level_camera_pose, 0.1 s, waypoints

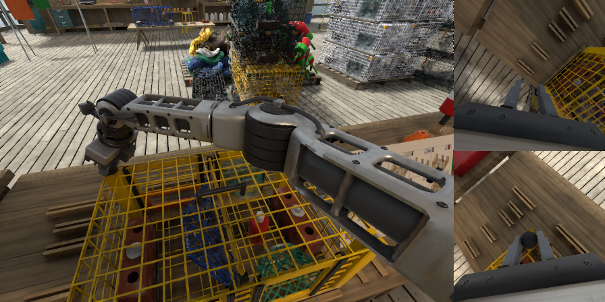R -305 356 366, -49 86 14, 27 0 96, 30. L -447 275 68, 0 100 0, 73 0 68, 32. Base. Head -13 40. Camera 1346, 0 64 77, 100 0 0
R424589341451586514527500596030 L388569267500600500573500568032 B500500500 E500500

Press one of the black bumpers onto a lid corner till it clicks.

R424594342452586514528500596021 E501500
